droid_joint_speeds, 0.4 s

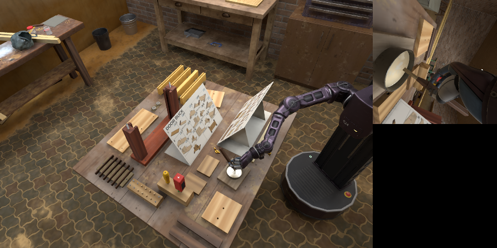R joints 91 15 -117 53 19 -37 30, 778 -136 118, 66 -62 -42, 71 70 8, 8, tips 10 30 103, 21 50 104, 1 51 104, -8 34 48, -16 30 49. Torso joints 561. Base. Camera 1190 381 1232, -22 -60 -77, -90 42 -8

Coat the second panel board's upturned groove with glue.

[-0.04, 0.04, -0.07, 0.11, -0.15, -0.06, 0.18, 1.00, 0.000, 0.000, 0.000, 0.000, 0.000, 0.000, 0.000, 0.000, 0.000, 0.000, 0.000, 0.000, 0.000, 0.000, 0.000, 0.002, 0.000, 0.000, 0.000]
